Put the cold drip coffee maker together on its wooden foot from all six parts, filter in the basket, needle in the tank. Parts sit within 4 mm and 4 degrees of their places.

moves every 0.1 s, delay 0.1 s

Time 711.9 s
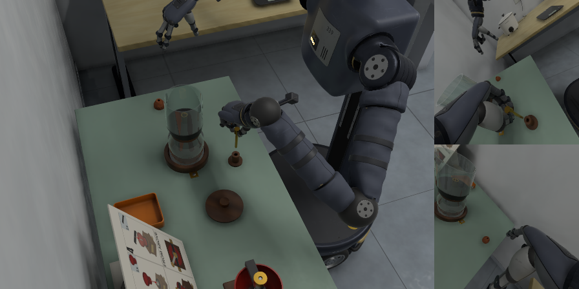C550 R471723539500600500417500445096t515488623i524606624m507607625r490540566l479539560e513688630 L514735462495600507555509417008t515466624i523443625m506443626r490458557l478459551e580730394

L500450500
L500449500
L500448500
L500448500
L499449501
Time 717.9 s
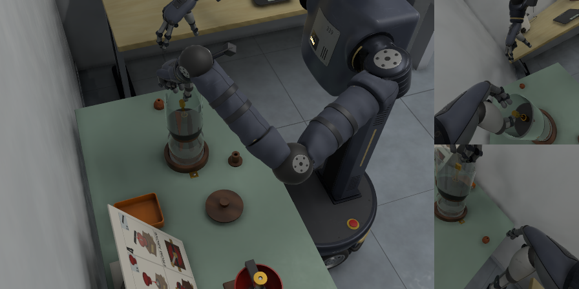C550 R471723540500600500417500445096t515488623i524606624m507607625r490540566l479539560e513688630 L478705466500600505555504417023t515472625i524435625m506434626r490460566l479461559e542703407

L522478467498493501500t500509500
L526491459499491500500
L526504457499491499500
L526513458499491499500
L524520461499491499500e543510475
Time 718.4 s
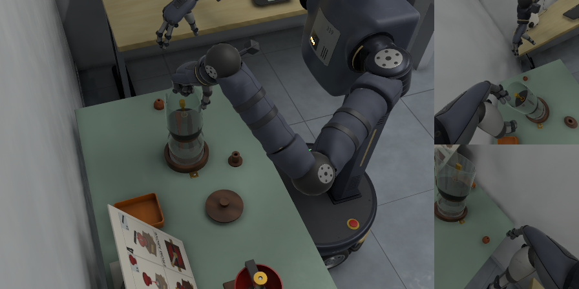C550 R471723539500600500417500445096t515488623i524606624m507607625r490540566l479539560e513688630 L490699446498600502568503426043t515482625i524424625m506424626r490460566l479461560e559704393

L522527465499492499500e545511478
L519535470500494499500
L516541475500495499500
L512545480499496499500
L510547484499497499500
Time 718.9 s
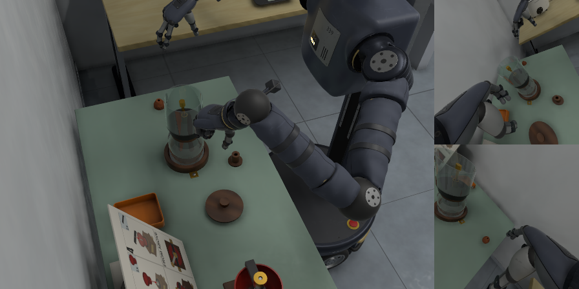C550 R471723539500600500417500445096t515488623i524606624m507607625r490540566l479539560e513689630 L501718429499600501577501436043t515482625i524424625m506424626r490460566l479461560e583711385

L509548486500497500500
L509548486500497500500
L508548488500497500500
L505548492
L503542496
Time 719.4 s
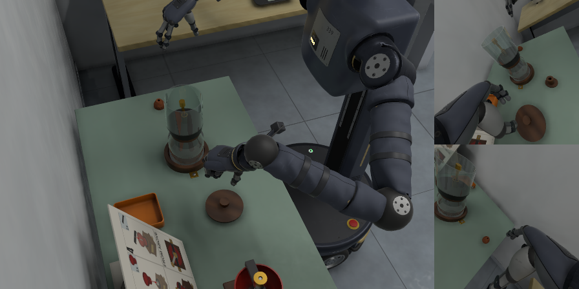C550 R471723539500600500417500445096t515488623i524606624m507607625r490540566l479539560e513689630 L506742422500600501580501440043t515482625i524424625m506424626r490460566l479461560e596716384

L501532499
L500520500
L500508501
hold
L500500500
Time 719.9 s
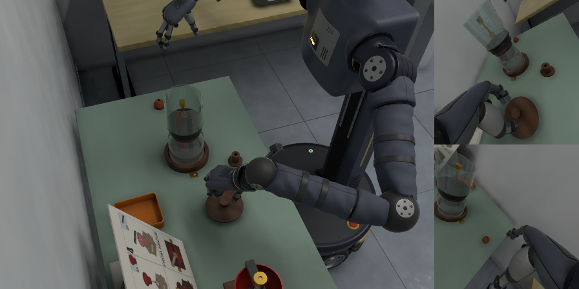C550 R471723539500600500417500445096t515488623i524606624m507607625r490540566l479539560e513689630 L506757421500600501580501440043t515482625i524424625m506424626r490460566l479461560e600720385

L500500500
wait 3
L500511500
L500522500
L500526500
L500522499
